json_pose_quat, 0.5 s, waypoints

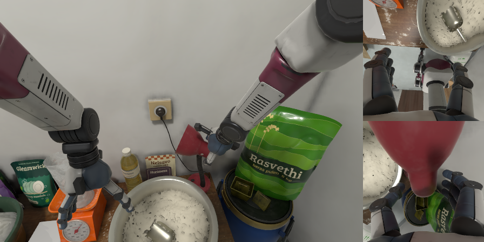R 765 -184 292, 51 9 -86, 76 -51 40, 80, tips 0 -50 145, 23 48 147, 0 48 147, -23 48 147. L 572 165 309, -24 0 -97, 0 -100 0, 126, tips 0 76 145, 23 -74 147, 0 -74 147, -23 -74 147. Camera 320 -12 728, 83 -12 -54, -14 -99 0
{"right": {"position": [0.765, -0.184, 0.292], "rotation": [0.094, 0.831, 0.487, 0.250], "gripper": 0.080, "thumb": [0.000, -0.050, 0.145], "index": [0.023, 0.048, 0.147], "middle": [0.000, 0.048, 0.147], "ring": [-0.023, 0.048, 0.147]}, "left": {"position": [0.572, 0.165, 0.309], "rotation": [0.002, 0.993, -0.001, -0.121], "gripper": 0.126, "thumb": [0.000, 0.076, 0.145], "index": [0.023, -0.074, 0.147], "middle": [0.000, -0.074, 0.147], "ring": [-0.023, -0.074, 0.147]}}

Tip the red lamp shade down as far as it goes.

{"right": {"position": [0.773, -0.176, 0.286], "rotation": [0.098, 0.831, 0.488, 0.247], "gripper": 0.067, "thumb": [0.000, -0.044, 0.145], "index": [0.023, 0.041, 0.147], "middle": [0.000, 0.041, 0.147], "ring": [-0.023, 0.041, 0.147]}}
